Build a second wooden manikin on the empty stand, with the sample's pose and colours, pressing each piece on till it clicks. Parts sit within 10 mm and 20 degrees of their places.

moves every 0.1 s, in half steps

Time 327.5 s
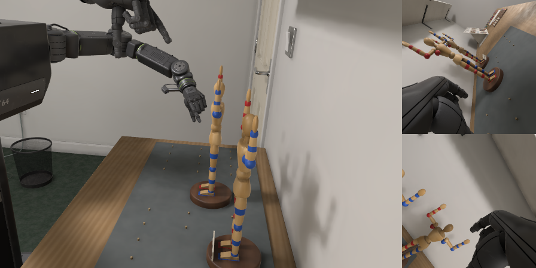C522 R476517403533591475594467505055t512493604i513585605m505536562r491534555l482533550e384492361 L502593523534591475480533592056t513507604i513414605m505463562r491466555l482467550e421542587

done
